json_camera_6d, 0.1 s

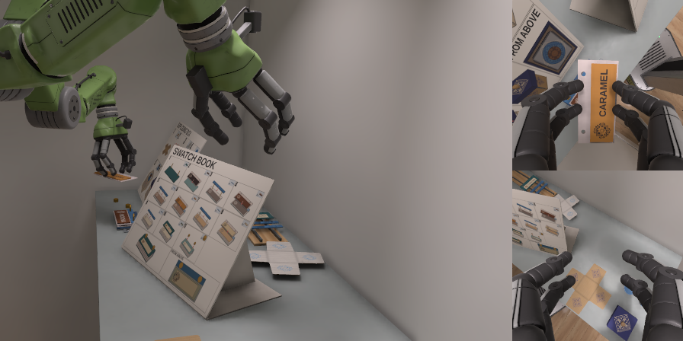R -7 -54 665, 31 68 66, 80 18 -57, 63, tips 18 -40 147, 18 40 147, -18 40 147, -18 -40 147. L -398 -2 1388, 15 99 7, -59 15 -79, 36, tips 18 26 147, 18 -26 147, -18 -29 147, -18 29 147. Base. Camera 496, 6 -97 -22
{"right": {"position": [-0.007, -0.054, 0.665], "rotation": [0.504, -0.710, 0.491, 0.804, 0.179, -0.567], "gripper": 0.063, "thumb": [0.018, -0.040, 0.147], "index": [0.018, 0.040, 0.147], "middle": [-0.018, 0.040, 0.147], "ring": [-0.018, -0.040, 0.147]}, "left": {"position": [-0.398, -0.002, 1.388], "rotation": [0.790, -0.083, -0.608, -0.594, 0.146, -0.791], "gripper": 0.036, "thumb": [0.018, 0.026, 0.147], "index": [0.018, -0.026, 0.147], "middle": [-0.018, -0.029, 0.147], "ring": [-0.018, 0.029, 0.147]}, "base": [0.000, 0.000, 0.000]}

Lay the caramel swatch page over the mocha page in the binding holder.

{"right": {"position": [-0.007, -0.054, 0.665], "rotation": [0.503, -0.711, 0.492, 0.804, 0.177, -0.567], "gripper": 0.064, "thumb": [0.018, -0.040, 0.147], "index": [0.018, 0.040, 0.147], "middle": [-0.018, 0.039, 0.146], "ring": [-0.018, -0.039, 0.147]}, "left": {"position": [-0.398, 0.013, 1.397], "rotation": [0.691, -0.062, -0.720, -0.712, 0.116, -0.693], "gripper": 0.036, "thumb": [0.018, 0.026, 0.147], "index": [0.018, -0.026, 0.147], "middle": [-0.018, 0.010, 0.130], "ring": [-0.018, -0.010, 0.130]}, "base": [0.000, 0.000, 0.000]}
